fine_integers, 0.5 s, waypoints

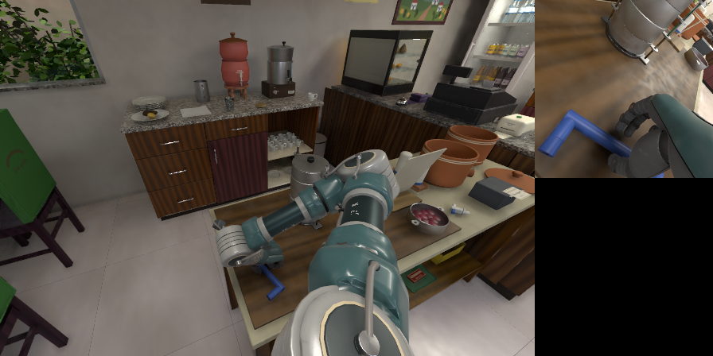R 256 -446 27, 1 0 -100, -42 -91 0, 31, tips 15 23 125, 24 69 125, 6 70 126, -10 41 66, -21 39 59. Base. Head -66 34. Camera 87 -86 624, 34 -75 -57, -91 -41 0
25647,-44557,2748,-30645,6785,-75,3093,1513,2347,12468,2424,6898,12508,613,6982,12564,-968,4073,6567,-2113,3936,5933,0,0,0,-11490,5987

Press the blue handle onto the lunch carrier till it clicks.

25591,-44536,2201,-30619,6773,-49,2552,1489,2898,12446,2349,6554,12507,614,6496,12515,-971,4080,6549,-2119,3882,5863,-7,-20,2,-11464,6005
